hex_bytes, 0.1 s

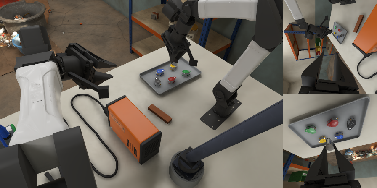R 157 553 731, -17 93 32, -87 1 -49, 24. L -72 391 458, 59 39 70, -32 92 -24, 33. Camera 649, 2 72 69, 100 -3 0

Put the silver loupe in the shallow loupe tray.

8137DF86886C82688BD17800800800800800800900
